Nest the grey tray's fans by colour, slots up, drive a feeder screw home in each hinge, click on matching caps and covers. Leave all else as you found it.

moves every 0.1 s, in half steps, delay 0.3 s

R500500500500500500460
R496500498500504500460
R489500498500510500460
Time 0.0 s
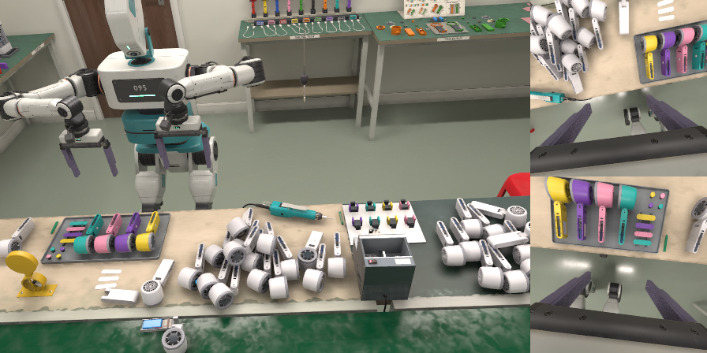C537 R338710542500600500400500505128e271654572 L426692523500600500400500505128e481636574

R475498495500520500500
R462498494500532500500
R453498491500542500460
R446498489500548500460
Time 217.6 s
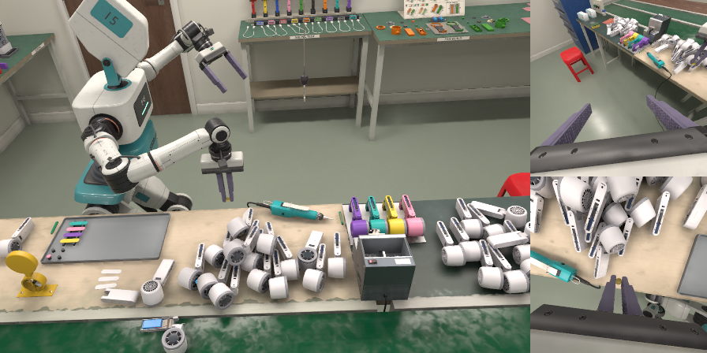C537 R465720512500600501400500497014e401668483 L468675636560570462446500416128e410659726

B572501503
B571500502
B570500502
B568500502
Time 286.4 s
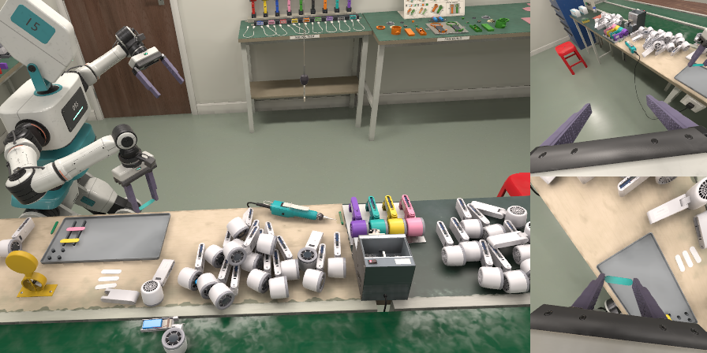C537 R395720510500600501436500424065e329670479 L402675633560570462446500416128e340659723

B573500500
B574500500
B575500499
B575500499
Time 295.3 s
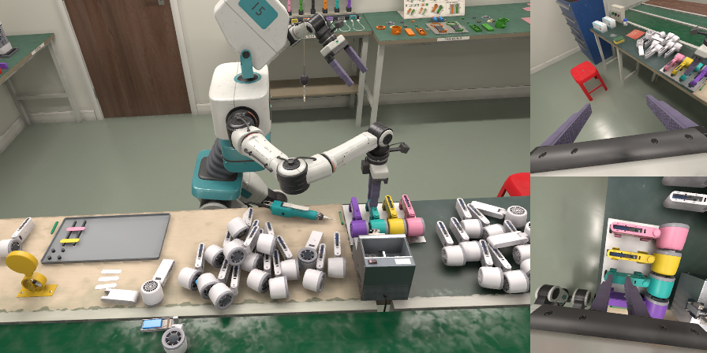C537 R577733515502600500499500400028e511674480 L582675634560570461446500416128e521659724

R500482500
R500458500500502500540
R498450497499512498540
R498462494500524500540
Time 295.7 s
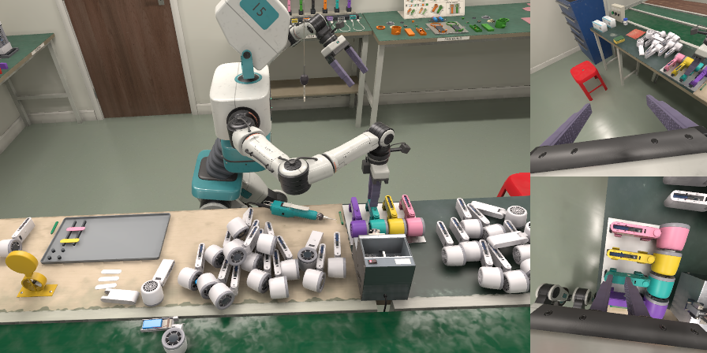C537 R577732515500600500500500400028e511674480 L583675633560571462446500416128e521660724

R497478492500536500540
R496488491500546500540
R495492489500550500520
R495492489500550500500
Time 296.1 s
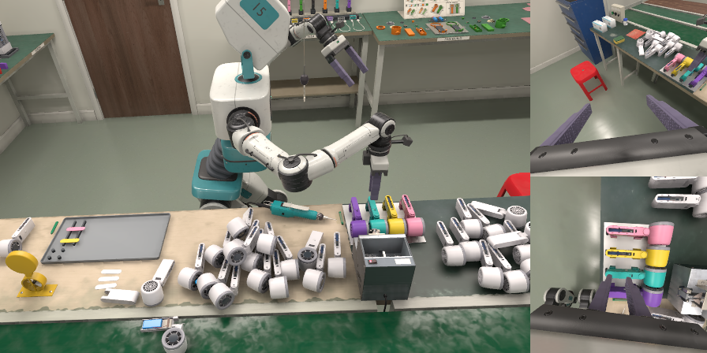C537 R577724514500600500487500401043e511672480 L583675633560570461446500416128e521659724

R495494489500548500500
R495494489502548499500
R496494491502546499500
R497494492500540500500e493492497
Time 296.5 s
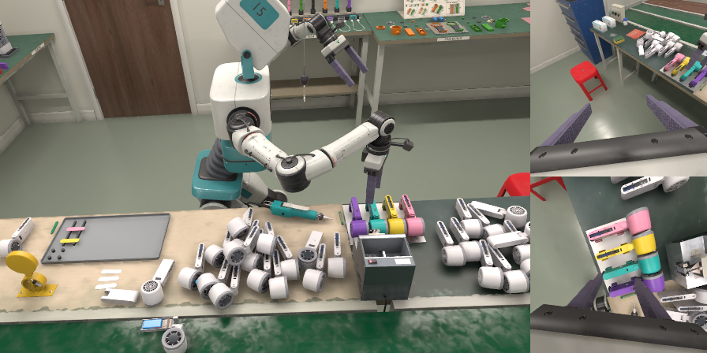C537 R576722512501600500452500412074e510671480 L583675633560570461446500416128e521659724

R498496494501528502500
R499496496500518500500
R499498498500508500500
hold
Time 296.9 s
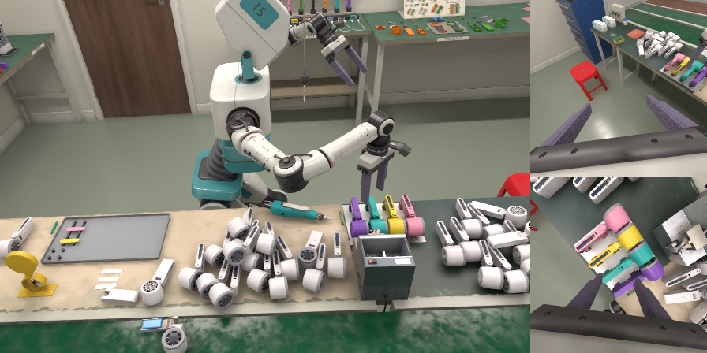C537 R575721510501600500427501432074e508671479 L583675633560570462446500416128e521659724

hold
R500502500
hold
hold
B499500500
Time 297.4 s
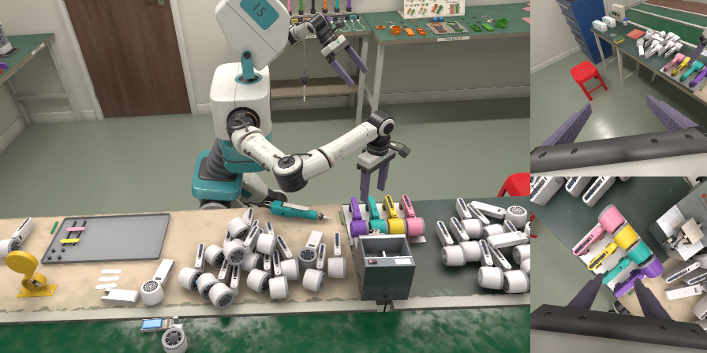C537 R575720509501600500423501436074e508670479 L583675633560570461446500416128e521660724

B496500500
B491500500
B486500500
B481500500
B477500500
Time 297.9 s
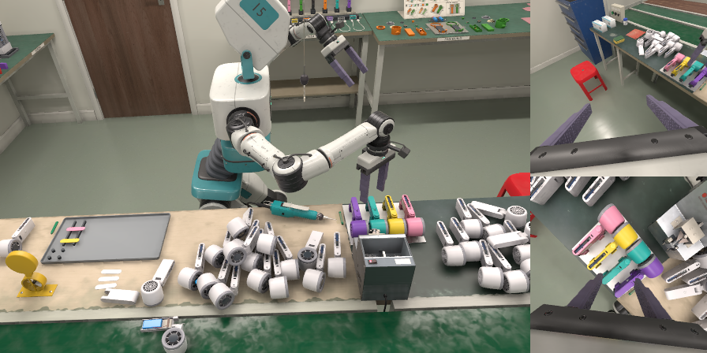C537 R574721509501600500423501436074e506670479 L582675633560570461446500416128e519660724

B472500500
B468500499
B464500499
B460500500
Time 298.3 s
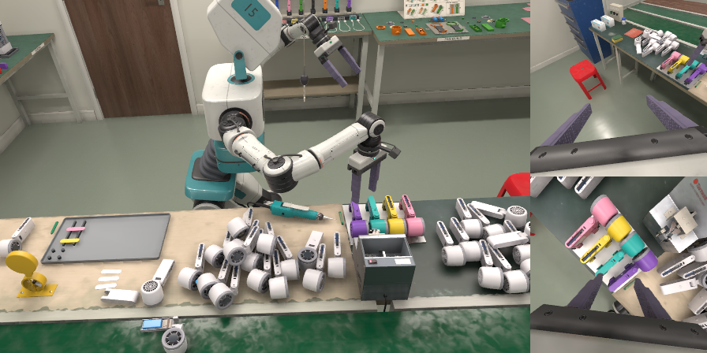C537 R565720509501600500423501436074e496670479 L573675633560570461446500416128e509660724

B456500500
B452500500
B448500500
B445500500
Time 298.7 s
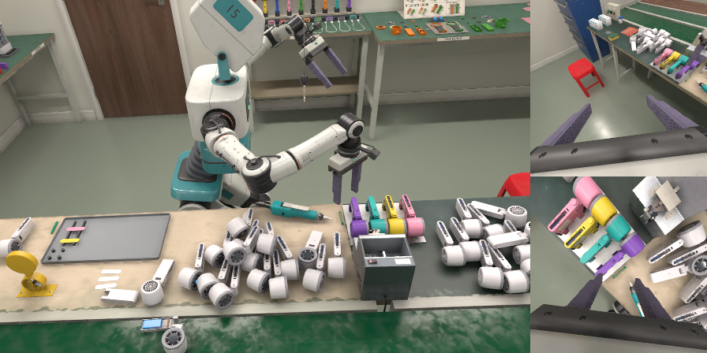C537 R548721509501600500423501436074e479670479 L557675633560570461446500416128e492660724

B442500499
B439500499
B437500499
B434500500
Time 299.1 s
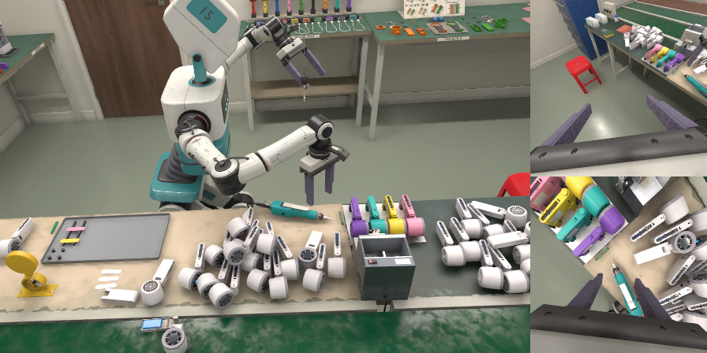C537 R525720509501600500423501436074e455670478 L534675633560570461446500416128e468660723

B432500500
B430500499
B429500499
B427500500
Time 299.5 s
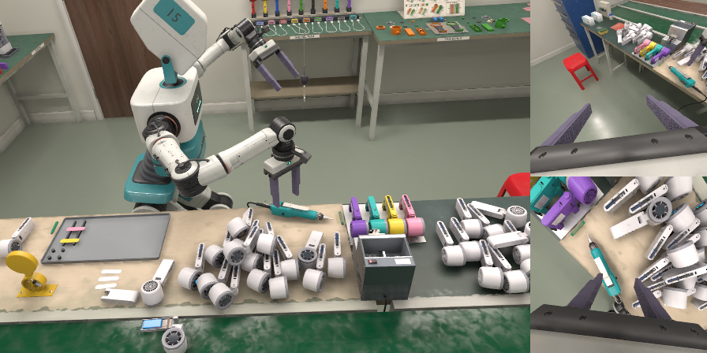C537 R497721509501600500423501436074e426670478 L506675633559570461446500416128e440660723

B426500500
B425500499
B425500499
B425500499
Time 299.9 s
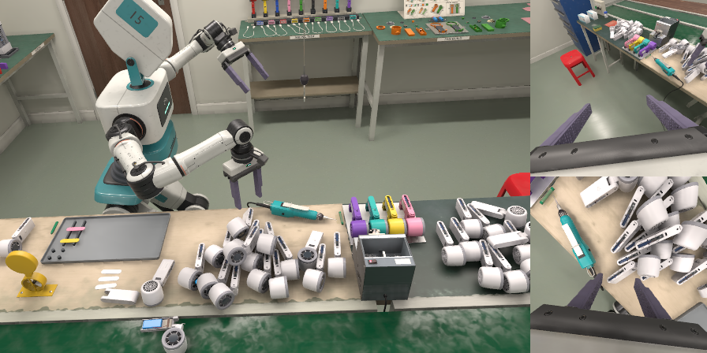C537 R465720509501600500423501436074e394670479 L474675633559570461446500416128e408660723

B426500500
B426500500
B426500499
B427500499
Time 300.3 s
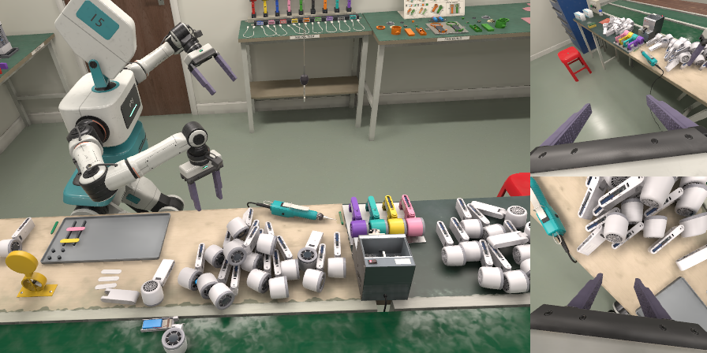C537 R432720509501600500423501437074e361670479 L441675633559570461445500416128e376660723

B429500500
B431500500
B433500499
B435500499
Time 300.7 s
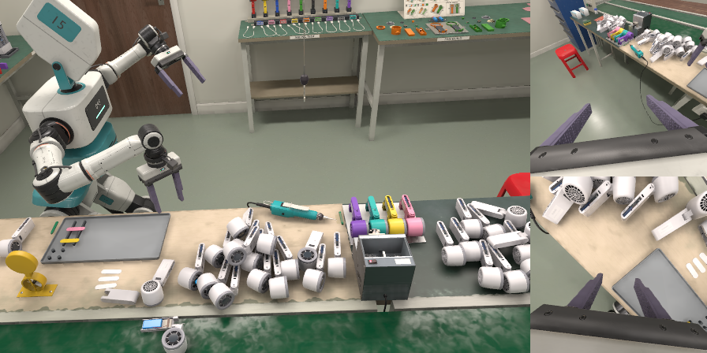C537 R400720509501600500423501437074e329670479 L409675633559570461445500416128e344660724

B437500500
B440500500
B443501499
B446501499
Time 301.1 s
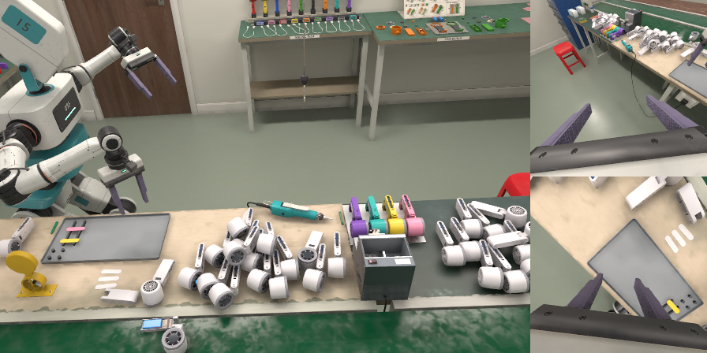C537 R371720509501600500422501437074e300670479 L380675633559570461445500416128e316660724

B450500500
B454499500
B457500500
B461500499
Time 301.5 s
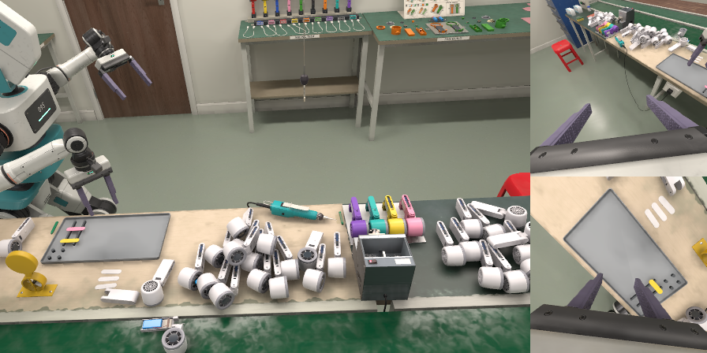C537 R346720509501600500422501437074e276670479 L356675633559570461445500416128e292660724

B465500500
B470500500
B474500500
B478500499
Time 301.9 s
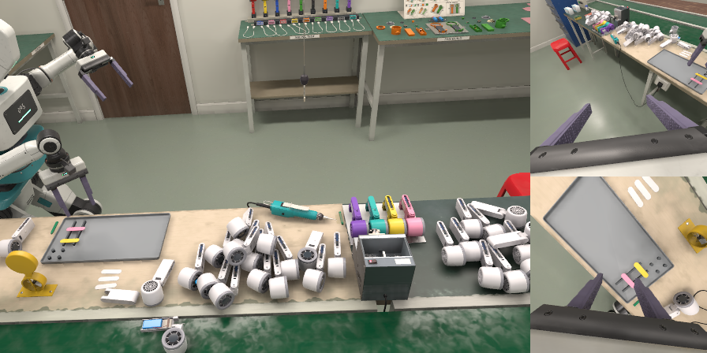C537 R327720509501600500422501437074e259670479 L337675633559570461445500417128e275660724

B483500500
B488500500
B493500500
hold
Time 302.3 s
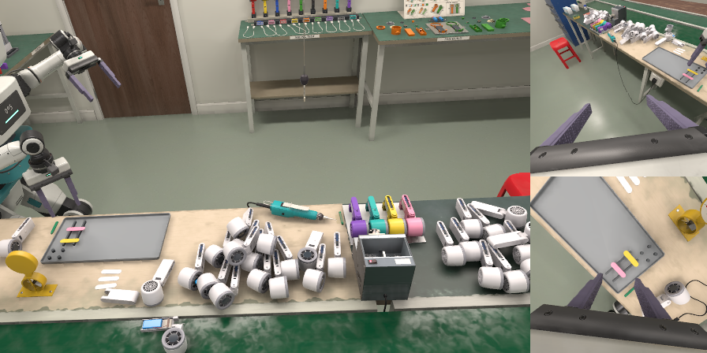C537 R317720509501600500422501437074e249670479 L327675633559570461445500417128e265660724

hold
hold
R502506496500506500500
R505512489500516500500
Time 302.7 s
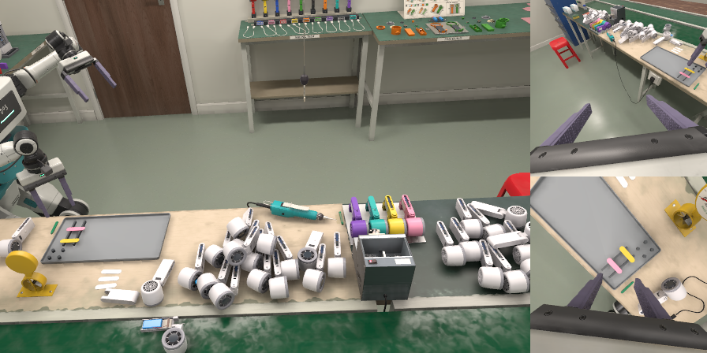C537 R314720509501600500422501437074e247670479 L324675633559570461445500417128e263660724

R507524478500530500500
R510532472500540500500
R513538467500548500500
R514540464500552500500
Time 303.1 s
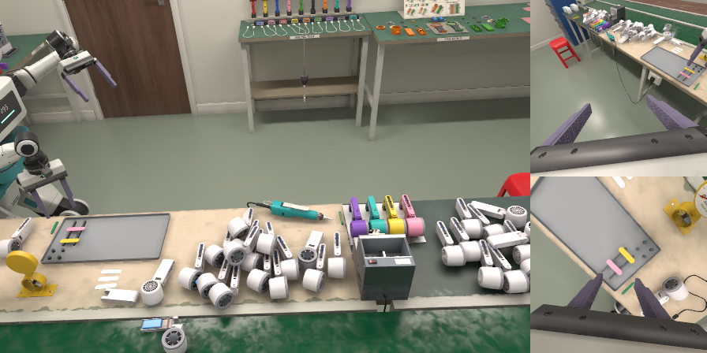C537 R315722508501600500417501444074e247671479 L324675633559570461445500417128e263660724

R514540464500550500500
R512536468500546500500
R509528477500534500500
R505516487500520500500
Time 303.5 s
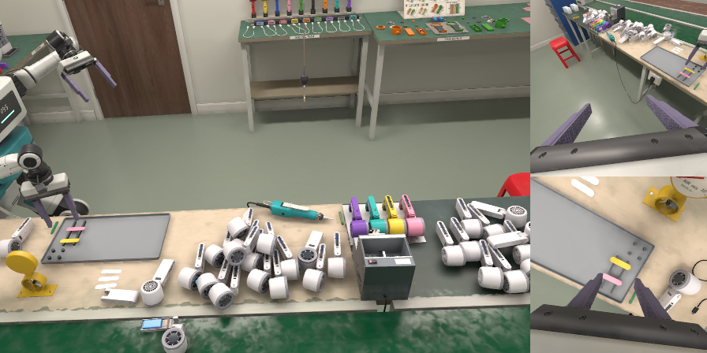C537 R318731500500600500403500477074e246674479 L324675633559570461445500417128e263660724

R503506493499510498500
hold
R500500500
hold
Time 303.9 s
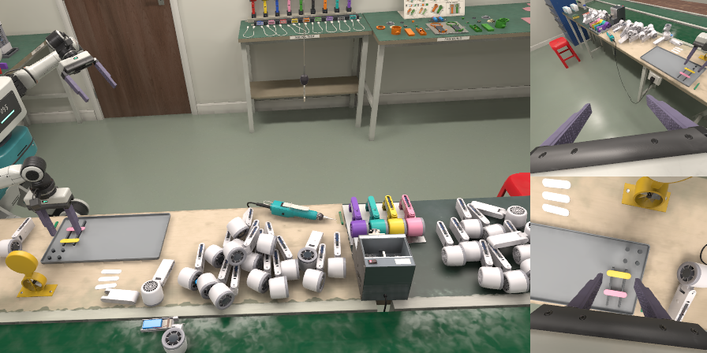C537 R319736496500600501400500498074e246675479 L324675633559570461445500417128e263660724

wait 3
R500508500
R499516498501500502500
R499528498
R500534500
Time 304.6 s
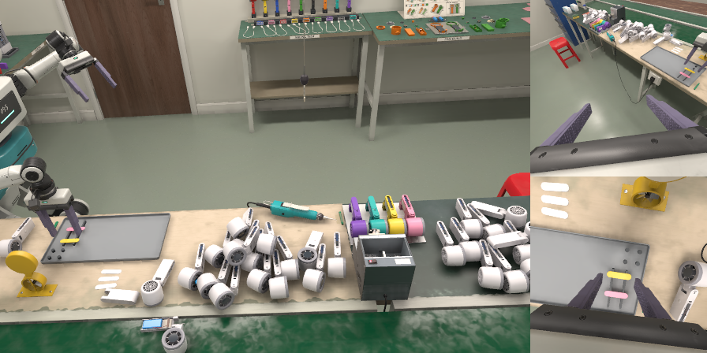C537 R319736496501600500400501500074e246675479 L324675633559570461445500417128e263660724

R500530500
R500518500
R499510498
hold
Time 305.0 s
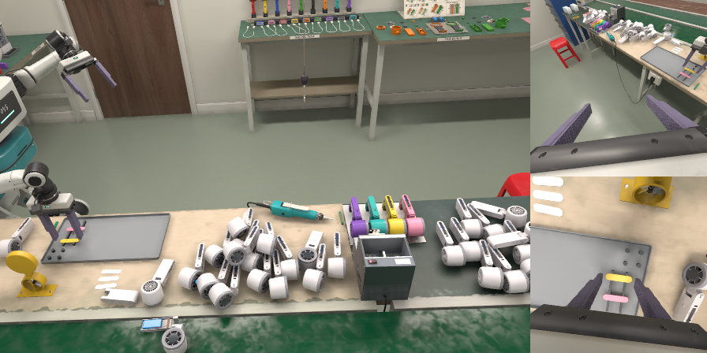C537 R319742496500600500400500500074e246677479 L324675633559570461445500417128e263660724

R500500500
R501498502500500500496
hold
R500500500
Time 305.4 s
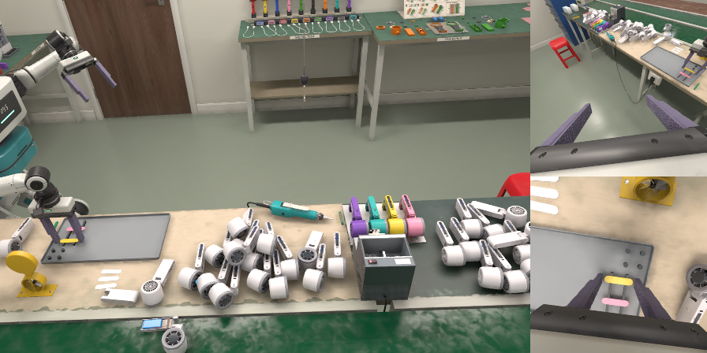C537 R319744495500600500400500500074e246678479 L324675633559570461445500417128e263660724

R500500500500500500496
hold
R500500500500500500496
hold
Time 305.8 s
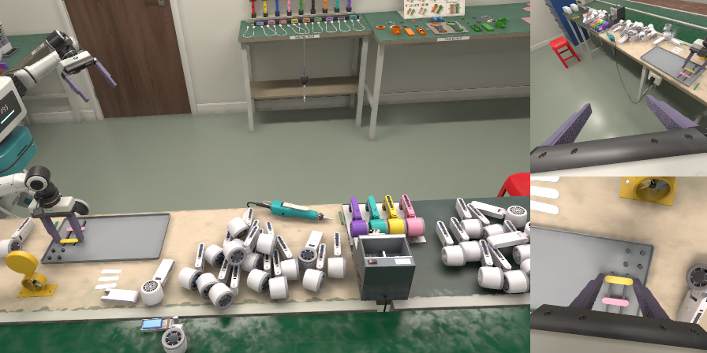C537 R319744496500600500400500500066e246678479 L324675633559570461445500417128e263660724

R500500500500500500496
hold
R500500500500500500505
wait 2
R500486500
R500470500
R500444500
R500424500500498500500
R498428508500486500500e502472503
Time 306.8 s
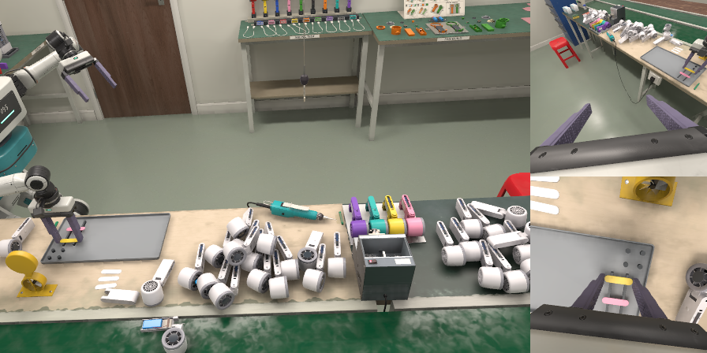C537 R319743496500600500400500500065e246677479 L324675633559570461445500417128e263660724

R496448515498472501500
R496468522498462501500
R496482527501456502500
R495488528501452502500
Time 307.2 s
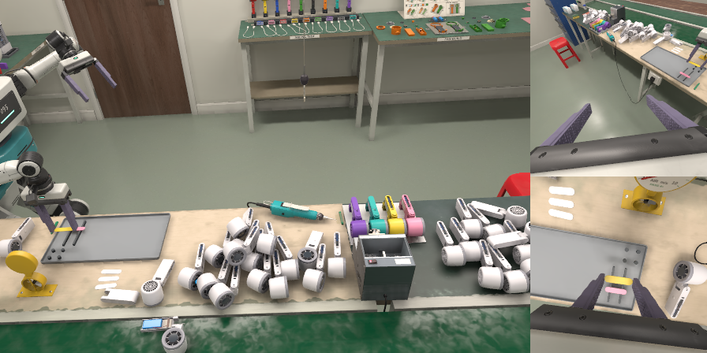C537 R319729496501600501400501496065e247673479 L324675633559570461445500417128e263659724

R495488528500452500500
R493488529500452500500
R494490526500452500500
R495490525502456499500
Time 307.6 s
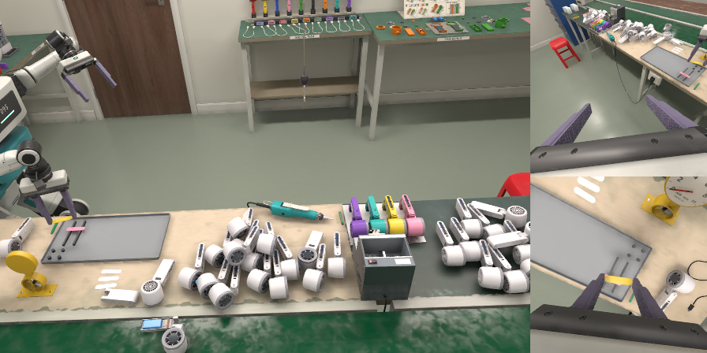C537 R318723502500600500408500460065e248671480 L324675633559570461445500417128e263659724

R496490522503462501500
R497494517501472502500
R498498511500482500500
hold
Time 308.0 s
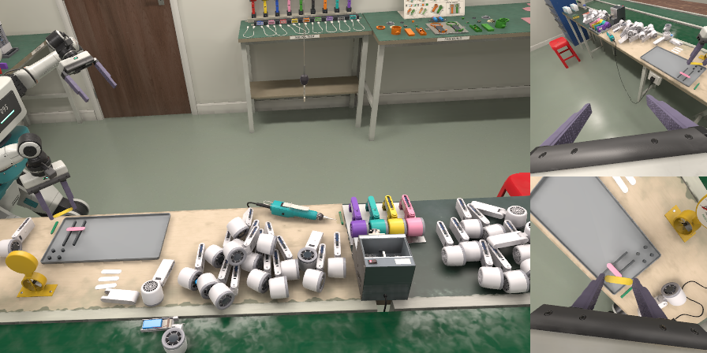C537 R317721508500600501427501431065e249671481 L324675633559570461445500417128e263659724

hold
hold
hold
B502500500
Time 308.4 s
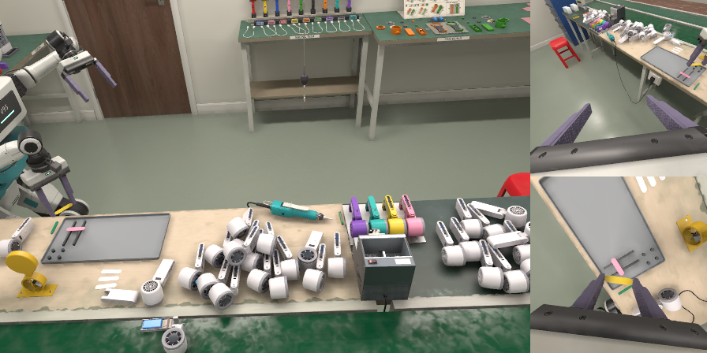C537 R316720510500600501436501423065e249671481 L324675633559570461445500417128e263659724

B506500500
B511500500
B515500500
B520500500
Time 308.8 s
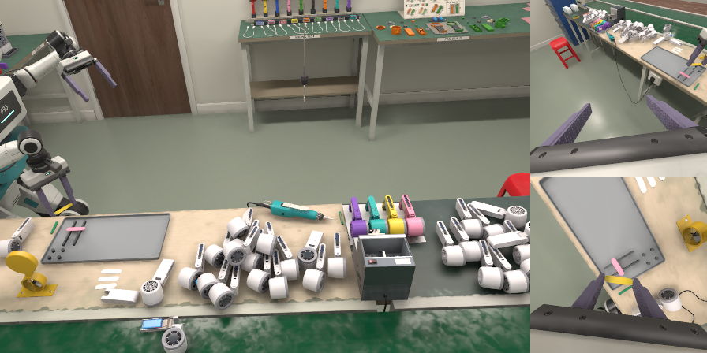C537 R317720510500600501436501424065e250671481 L325675633559570461445500417128e264659724

B524500500
B529500500
B533500500
B537500500
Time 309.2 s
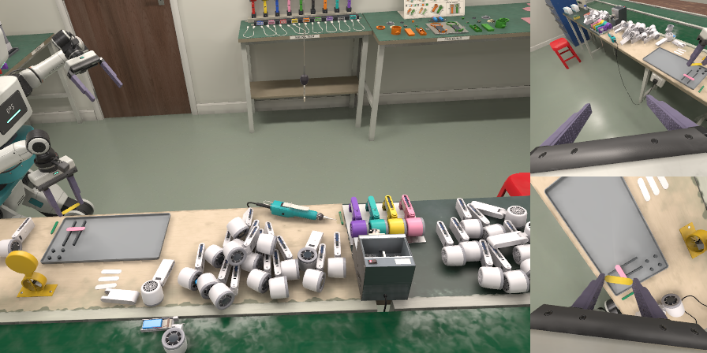C537 R326720510500600501436501424065e259671481 L333675633559570461445500417128e272659724

B540500500
B544500500
B548500500
B551500500
